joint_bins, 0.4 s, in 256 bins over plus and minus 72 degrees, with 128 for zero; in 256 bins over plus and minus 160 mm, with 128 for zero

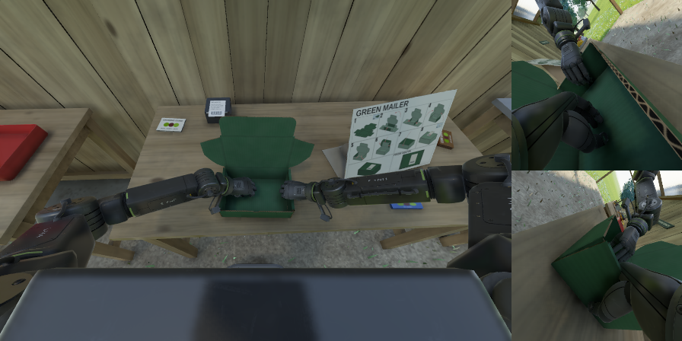R joints 72 51 -125 110 -13 -12 47, 405 -121 842, 39 5 -92, 8 99 9, 5, tips 11 30 103, 17 47 103, 3 49 104, -11 50 102, -23 51 92. L joints 38 41 -78 104 -127 33 155, 409 41 836, 20 -7 -98, -14 98 -10, 16, tips 12 -27 104, 18 -56 106, 4 -55 105, -11 -57 102, -23 -58 91. Torso joints 818. Base. Head 0 58. Camera 118 5 1474, 53 0 -85, 0 -100 0

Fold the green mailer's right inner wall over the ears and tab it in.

147 124 111 133 143 124 129 0 128 128 128 128 129 129 128 128 128 128 128 128 128 128 128 128 129 129 131 128 129 129 88 128 131 128 128 128 128 128 128 128 128 128 128 128 128 128 128 128 128 128 128 128
